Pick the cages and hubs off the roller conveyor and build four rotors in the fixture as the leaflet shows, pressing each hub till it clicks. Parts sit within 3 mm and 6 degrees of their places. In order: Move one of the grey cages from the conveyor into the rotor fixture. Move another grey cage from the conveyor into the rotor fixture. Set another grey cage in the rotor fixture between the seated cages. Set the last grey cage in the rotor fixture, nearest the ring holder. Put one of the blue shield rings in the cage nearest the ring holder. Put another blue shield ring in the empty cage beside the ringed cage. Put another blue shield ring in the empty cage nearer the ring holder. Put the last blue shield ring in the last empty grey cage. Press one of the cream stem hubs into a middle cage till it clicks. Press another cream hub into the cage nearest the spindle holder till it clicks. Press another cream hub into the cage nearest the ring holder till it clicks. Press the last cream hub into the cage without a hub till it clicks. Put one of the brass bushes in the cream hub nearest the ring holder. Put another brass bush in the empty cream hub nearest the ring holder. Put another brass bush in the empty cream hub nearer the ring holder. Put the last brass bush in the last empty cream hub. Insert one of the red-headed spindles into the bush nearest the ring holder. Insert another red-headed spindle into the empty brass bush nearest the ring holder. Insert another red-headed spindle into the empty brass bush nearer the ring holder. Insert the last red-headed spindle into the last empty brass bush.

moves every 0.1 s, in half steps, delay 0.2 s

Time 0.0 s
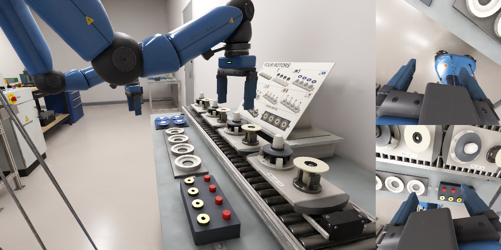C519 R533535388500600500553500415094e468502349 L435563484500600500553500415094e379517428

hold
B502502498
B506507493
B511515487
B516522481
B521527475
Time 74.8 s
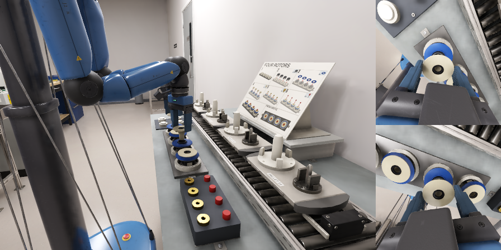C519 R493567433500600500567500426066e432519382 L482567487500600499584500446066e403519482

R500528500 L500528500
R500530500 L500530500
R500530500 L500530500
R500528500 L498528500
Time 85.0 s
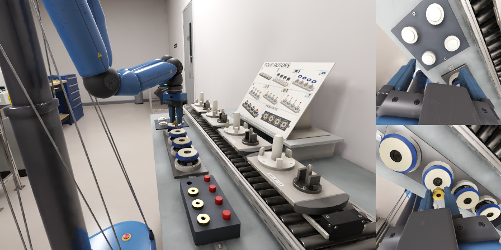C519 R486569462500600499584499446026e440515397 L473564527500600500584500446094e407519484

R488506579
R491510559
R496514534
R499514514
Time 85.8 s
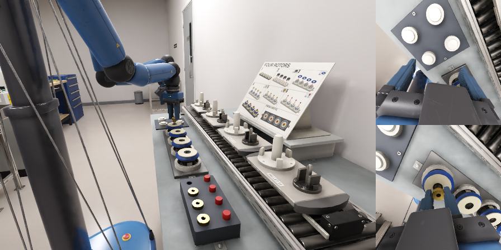C519 R482573487500600500584500446026e445507416 L473564527500600500584500446094e407519484

R498504500
R498510500
R498516500
R498520500
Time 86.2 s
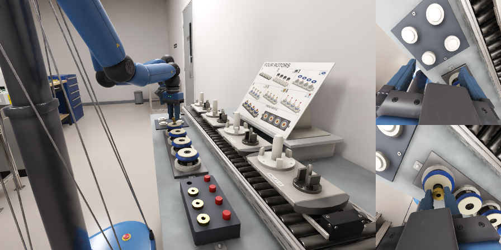C519 R482573487500600500584500446026e445507416 L473564527500600500584500446094e407519484

R498518500
R500514500
R500510500
R500506500500500500514
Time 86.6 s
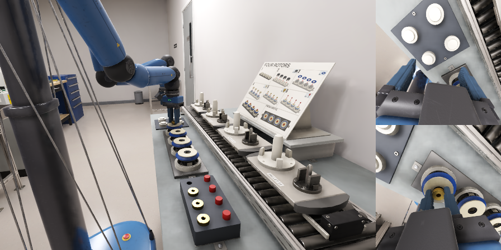C519 R482578487500600500584500446026e446507417 L473564527500600500584500446094e407519484

hold
hold
hold
hold
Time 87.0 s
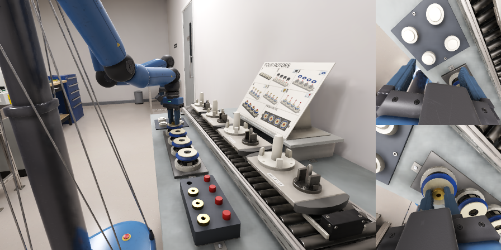C519 R482579487500600500584500446026e446507417 L473564527500600500584500446094e407519484

hold
R500500500
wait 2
R500486500
R500472496
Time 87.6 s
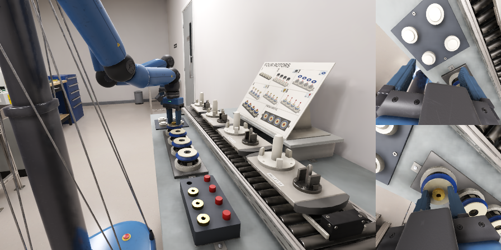C519 R482579487500600500584500446040e446507417 L473564527500600500584500446094e407519484

R503460478
R506456456
R510470425
R515488403
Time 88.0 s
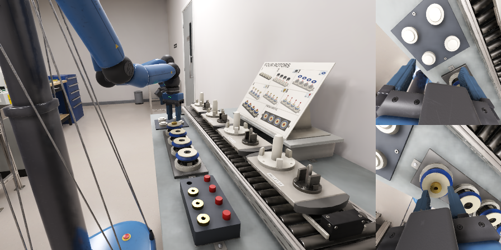C519 R482573485500600500584500446040e445508415 L473564528500600500584500446094e407519484

R516498391
R516502389
R516504391
R516502391
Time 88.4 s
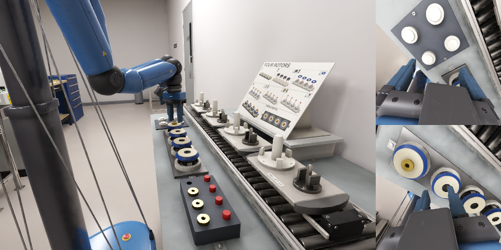C519 R486569463500600500584500446040e440515400 L473564527500600500584500446094e407519484

R516502393
R516504393
R516504391
R514502391
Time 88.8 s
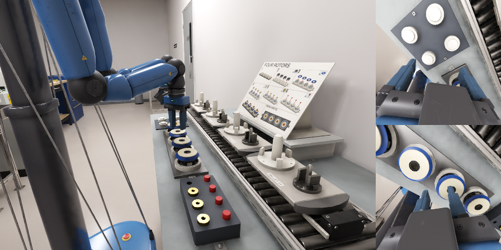C519 R489569442500600500584500446040e433518385 L473564527500600500584500446094e407519484

R514502391
R516502391
R516502391
R516502391
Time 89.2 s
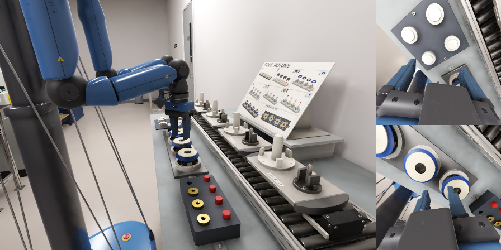C519 R493570415500600501584500446040e425519376 L473564527500600500584500446094e407519484

R516504391
R516504391
R516502391
R518502393
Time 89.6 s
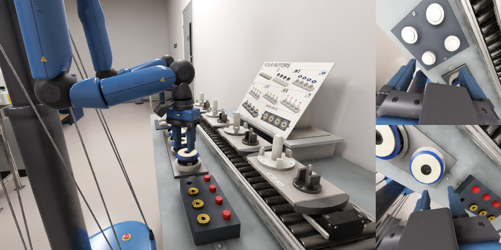C519 R497570394500600501584500446040e419519375 L473564527500600500584500446094e407519484

R516506397
R515510403
R512518421
R509526443
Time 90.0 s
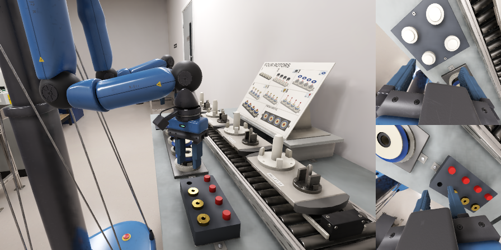C519 R500571371500600501584500446040e421519377 L473564527500600500584500446094e407519484

R506526468
R503518488
R500510498
R500504500500502500500
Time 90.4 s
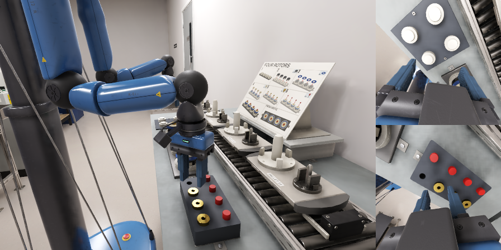C519 R503576358500600500584500446040e425519376 L473564527500600500584500446094e407519484

R500500500
R500498500500500500500
R500500500
R500508500
R500518500
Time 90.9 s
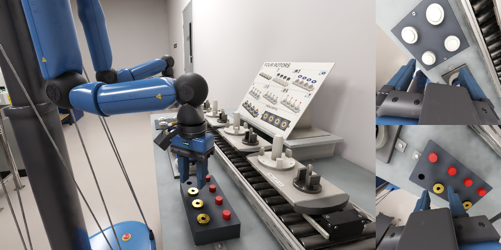C519 R503577357500600500584500445040e425519376 L473564527500600500584500446094e407519484

R500524500
R500528500
R500522500
R500512500
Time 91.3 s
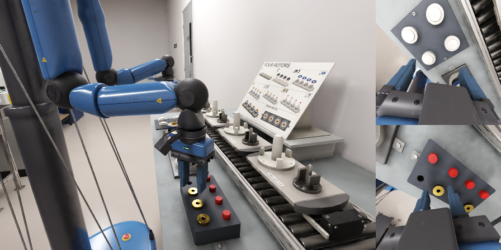C519 R503580357500600500584500445040e425519376 L473564527500600500584500446094e407519484

R500506500
hold
hold
R500498500500500500474
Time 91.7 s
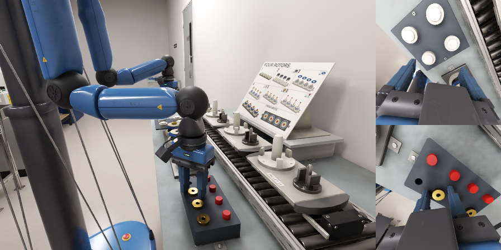C519 R503584357500600500584500445040e425519376 L473564527500600500584500446094e407519484

hold
hold
hold
hold
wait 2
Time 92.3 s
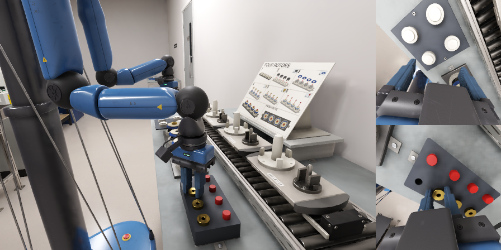C519 R503584357500600500584500445026e425519376 L473564527500600500584500446094e407519484

hold
R498488500
R498472500
R500454500
R500442504
R497446522
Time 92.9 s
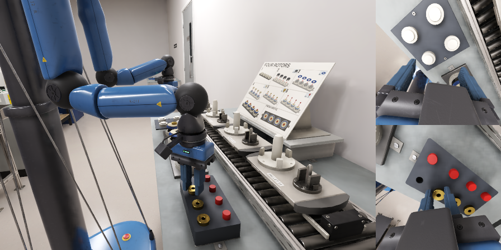C519 R503582357500600500584500445026e425519376 L473564527500600500584500446094e407519484

R492458544
R490474571
R489486593
R486494601
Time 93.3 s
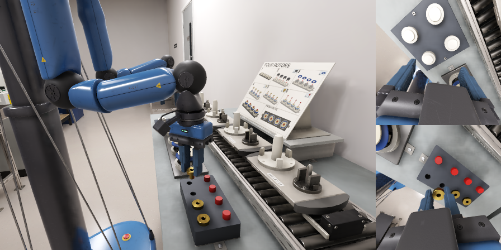C519 R502570362500600500584500445026e423519377 L473564527500600500584500446094e407519484

R486500603
R486502605
R486500603
R488500603
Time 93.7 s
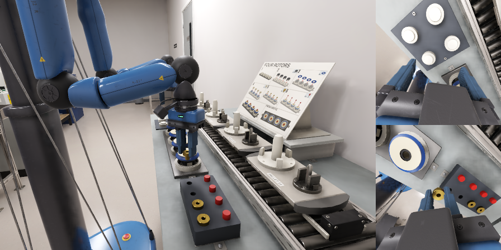C519 R499568384500600499584500445026e420519376 L473564527500600500584500446094e407519484

R488500605
R486500605
R486502605
R488500605
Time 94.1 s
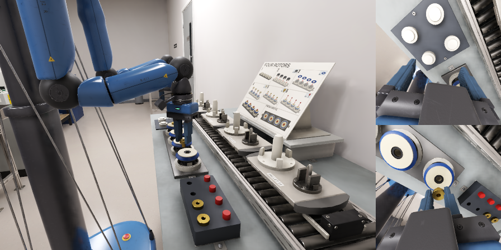C519 R496568404500600499584500445026e423519375 L473564527500600500584500446094e407519484

R488500605
R486500605
R486500603
R487500599
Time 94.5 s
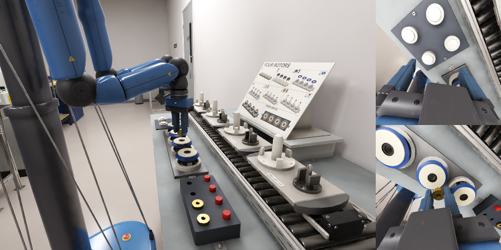C519 R492569430500600499584500445026e430519381 L473564527500600500584500446094e407519484

R489502591
R492508575
R493512556
R496514534
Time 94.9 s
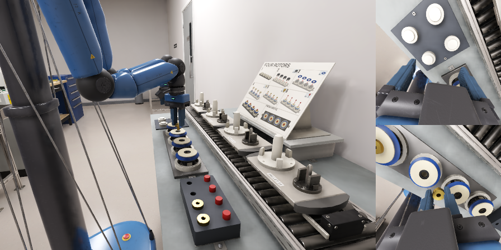C519 R489569452500600499584500445026e437517391 L473564527500600500584500446094e407519484

R499514514
R500508506
hold
hold
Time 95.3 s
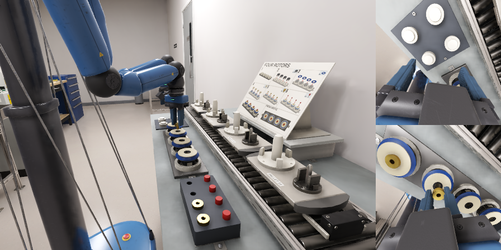C519 R488572460500600500584500445026e440516396 L473564527500600500584500446094e407519484

R500504500
R500510500
R500516500
R500520500
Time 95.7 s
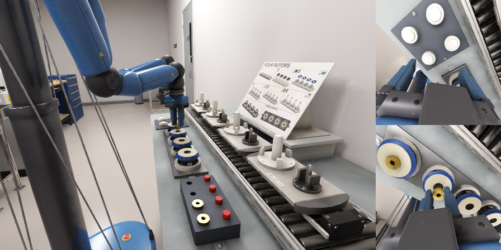C519 R488573461500600500584500445026e440515396 L473564527500600500584500446094e407519484

R498518498
R500514500
R500510500
R500506500500498500514
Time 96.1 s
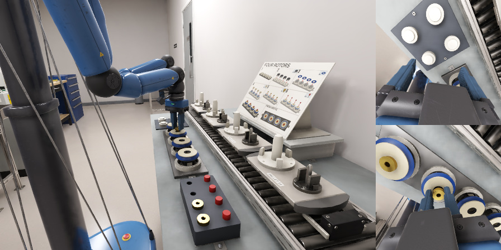C519 R488577461500600500584500445026e440515396 L473564527500600500584500446094e407519484

hold
hold
hold
hold
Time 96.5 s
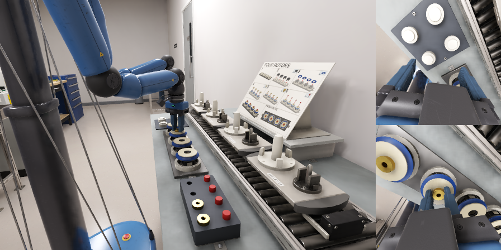C519 R488579461500600500584500446026e440515396 L473564527500600500584500446094e407519484

hold
hold
hold
R500488500
R500474496
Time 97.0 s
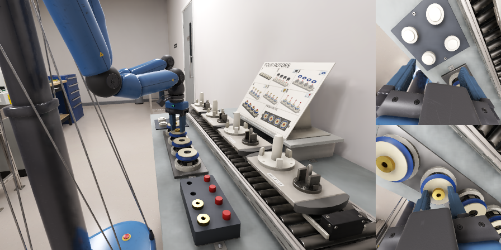C519 R488579461500600500584500446040e440515396 L473564527500600500584500446094e407519484

R503460480
R506456460
R508470429
R513488405
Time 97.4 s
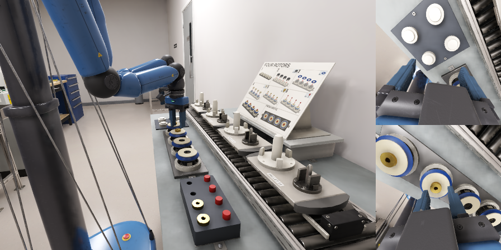C519 R488573459500600500584500446040e439516395 L473564527500600500584500446094e407519484

R514498395
R514502393
R514502393
R514502393
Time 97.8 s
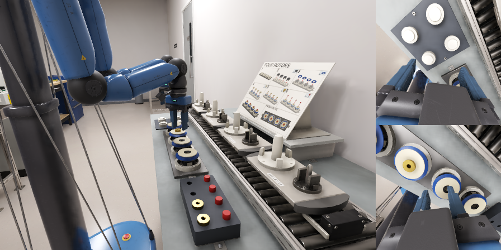C519 R491569440500600501584501446040e433518385 L473564527500600500584500446094e407519484

R514504395
R514504395
R516504393
R516504391
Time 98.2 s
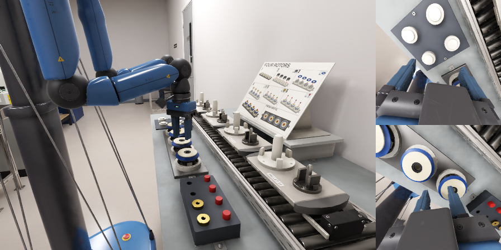C519 R495569413500600501584501446040e425519377 L473564527500600500584500446094e407519484

R514502393
R516502393
R516504393
R514504393
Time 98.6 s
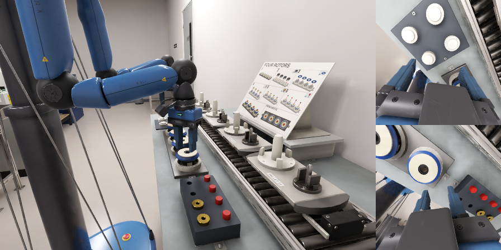C519 R498570390500600501584501446040e420519375 L473564527500600500584500446094e407519484

R514502393
R516502393
R516506399
R515510407
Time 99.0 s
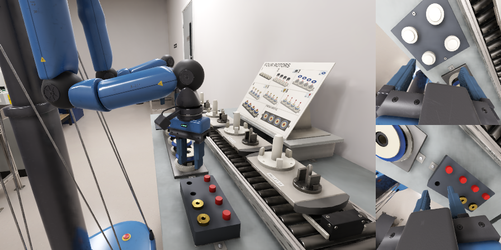C519 R502570366500600501584501446040e422519377 L473564527500600500584500446094e407519484

R510520425
R507526446
R504524470
R503518488
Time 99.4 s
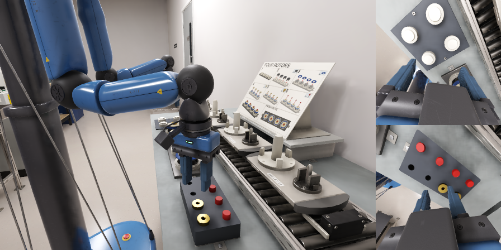C519 R505573349500600501584501446040e429519375 L473564527500600500584500446094e407519484

R500510498
hold
hold
hold
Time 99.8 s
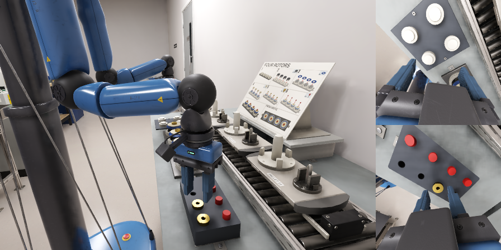C519 R505577345500600500584500446040e431519374 L473564527500600500584500446094e407519484

R500510500
R500520500
R498526502
R500528502
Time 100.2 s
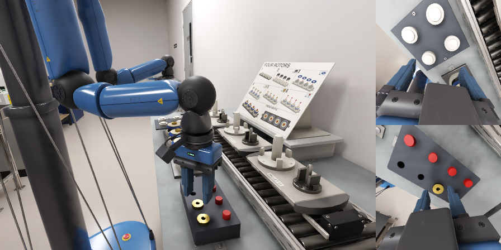C519 R505578345500600500584500446040e431519374 L473564527500600500584500446094e407519484

R500522500
R500512500
R500506500
hold
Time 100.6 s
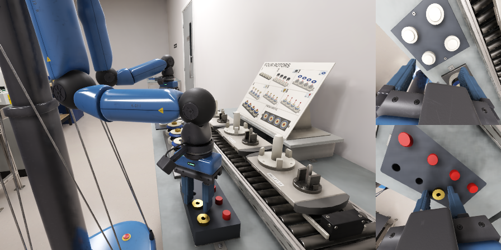C519 R505584345500600500584500446040e431519374 L473564527500600500584500446094e407519484

hold
R500498500500500500474
hold
hold
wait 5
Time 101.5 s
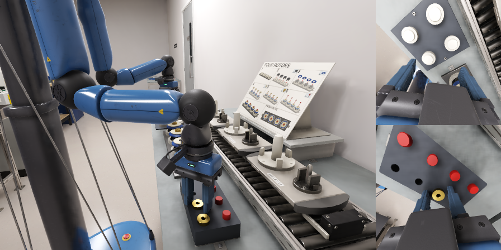C519 R505585346500600500584500446040e431519374 L473564527500600500584500446094e407519484

hold
hold
R498500500
hold
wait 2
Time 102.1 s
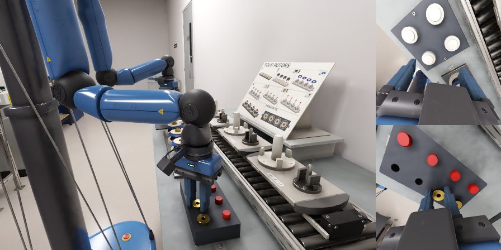C519 R505585346500600500584500446026e431519374 L473564527500600500584500446094e407519484

R500488500
R500474500
R500456500
R498444504
R497446518
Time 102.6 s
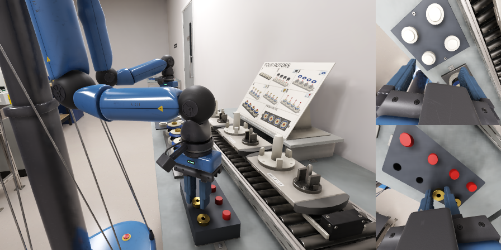C519 R505583346500600500584500446026e431519374 L473564527500600500584500446094e407519484

R496458538
R492472565500500500500
R489484587
R487494597
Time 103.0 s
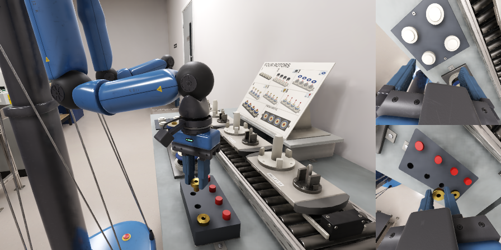C519 R504571350500600500584500446026e429519375 L473564527500600500584500446094e407519484

R488498601
R488500601
R488502601
R488502601502502500500
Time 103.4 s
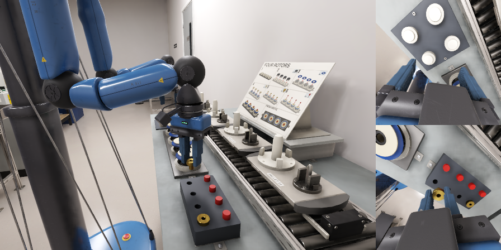C519 R502568371500600499584499446026e422519376 L473564527500600500584500446094e407519484

R490500601
R490500601
R488500601
R488500603
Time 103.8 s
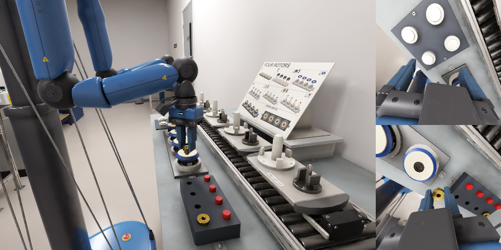C519 R499569393500600499584499445026e421519375 L473564527500600500584500446094e407519484

R488502601
R489502595
R491504587
R494508570
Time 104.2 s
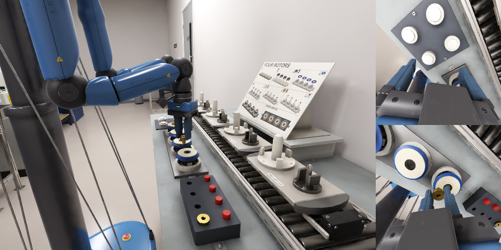C519 R496569413500600499584499445026e426519377 L473564527500600500584500446094e407519484

R495512554
R496514532
R499514514
R500508504
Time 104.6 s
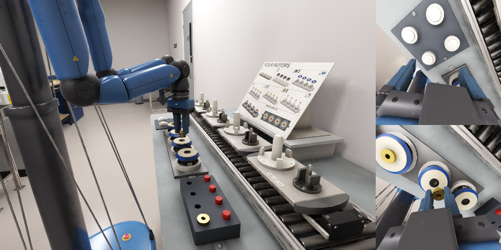C519 R493571431500600499584500445026e431519381 L473564527500600500584500446094e407519484

hold
hold
R500508500
R498516502
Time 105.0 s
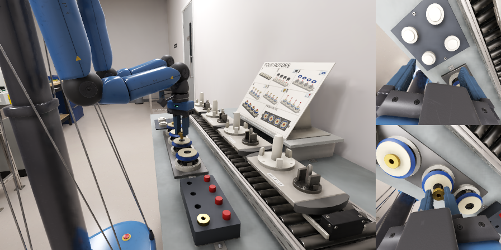C519 R493573433500600500584500445026e432519382 L473564527500600500584500446094e407519484

R498522502
R500524500
R500518500
R500510500500500500514
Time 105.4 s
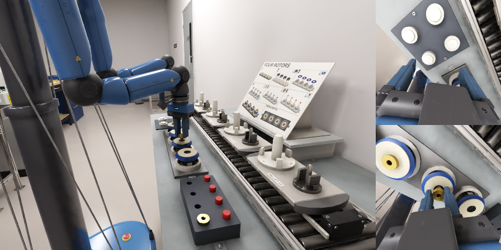C519 R493576433500600500584500445026e432519382 L473564527500600500584500446094e407519484

R500504500
hold
hold
hold
